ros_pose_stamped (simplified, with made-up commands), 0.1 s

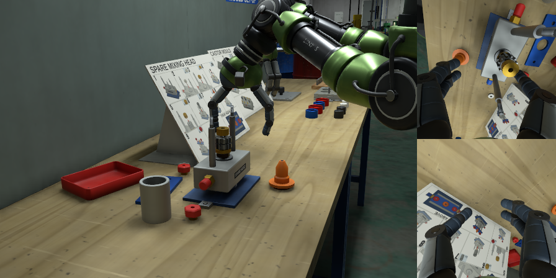R 602 -168 174, -1 0 -100, -87 49 1, 51, tips 0 -35 145, 12 33 147, -12 33 147. L 452 146 146, 0 0 -100, 87 49 0, 96, tips 0 59 145, 12 -54 147, -12 -54 147. Base. Camera -89 862 365, 64 -72 -26, -75 -66 -3
right_pose: {position: {x: 0.6019, y: -0.1683, z: 0.1740}, orientation: {x: 0.507, y: -0.862, z: -0.004, w: 0.001}}
right_gripper: {position: 0.0507}
right_thumb: {thumb_x: 0.0000, thumb_y: -0.0346, thumb_z: 0.1455}
right_index: {index_x: 0.0115, index_y: 0.0332, index_z: 0.1466}
right_middle: {middle_x: -0.0115, middle_y: 0.0332, middle_z: 0.1466}
left_pose: {position: {x: 0.4519, y: 0.1455, z: 0.1460}, orientation: {x: 0.504, y: 0.864, z: -0.001, w: 0.000}}
left_gripper: {position: 0.0955}
left_thumb: {thumb_x: 0.0000, thumb_y: 0.0589, thumb_z: 0.1448}
left_index: {index_x: 0.0115, index_y: -0.0537, index_z: 0.1467}
left_middle: {middle_x: -0.0115, middle_y: -0.0537, middle_z: 0.1467}
base: {forward: 0.0000, left: 0.0000, turn_left: 0.000}

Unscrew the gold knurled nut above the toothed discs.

right_pose: {position: {x: 0.6011, y: -0.1679, z: 0.1746}, orientation: {x: 0.507, y: -0.862, z: -0.003, w: 0.001}}
right_gripper: {position: 0.0508}
right_thumb: {thumb_x: 0.0000, thumb_y: -0.0349, thumb_z: 0.1455}
right_index: {index_x: 0.0115, index_y: 0.0336, index_z: 0.1470}
right_middle: {middle_x: -0.0115, middle_y: 0.0336, middle_z: 0.1470}
left_pose: {position: {x: 0.4507, y: 0.1551, z: 0.1463}, orientation: {x: 0.502, y: 0.865, z: 0.000, w: 0.000}}
left_gripper: {position: 0.0949}
left_thumb: {thumb_x: 0.0000, thumb_y: 0.0578, thumb_z: 0.1449}
left_index: {index_x: 0.0115, index_y: -0.0540, index_z: 0.1467}
left_middle: {middle_x: -0.0115, middle_y: -0.0541, middle_z: 0.1467}
base: {forward: 0.0000, left: -0.0001, turn_left: 0.000}
